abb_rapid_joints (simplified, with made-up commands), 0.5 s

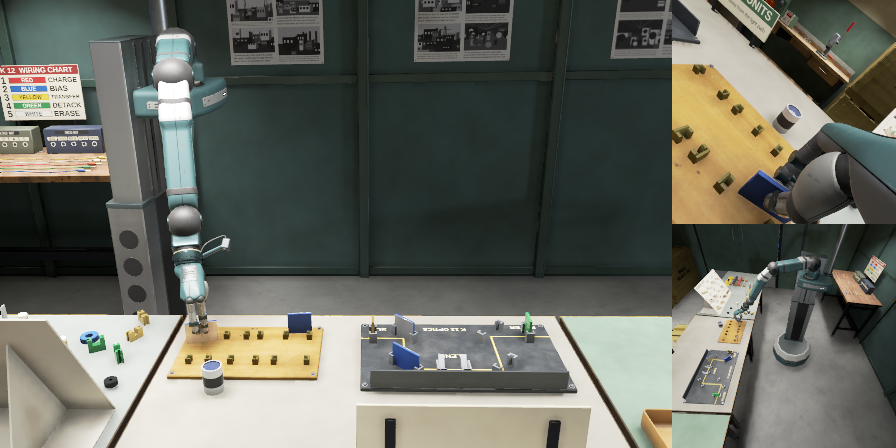R joints 69 91 60 -12 6, 315 -619 50, 9 -4 -100, 27 -96 6, 2, tips 15 36 125, 21 52 126, 4 55 125. Torso joints 862. Base. Camera 804 -1739 728, -15 92 -35, 99 16 -2
MoveAbsJ [69.2,90.9,60.3,-11.8,6.5], v10, fine, tool0;
g_MoveTo 2.3;
Set_thumb [15.0,36.2,124.6];
Set_index [21.1,52.2,126.0];
Set_middle [4.2,54.8,125.3];
Set_torso [861.9];
Set_base [0.0,0.0,0.0];

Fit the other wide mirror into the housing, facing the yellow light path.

MoveAbsJ [69.2,82.0,70.0,-12.5,6.5], v150, fine, tool0;
g_MoveTo 0.0;
Set_thumb [16.0,45.6,121.3];
Set_index [20.4,45.6,123.3];
Set_middle [4.3,52.6,123.9];
Set_base [-0.1,0.0,0.0];
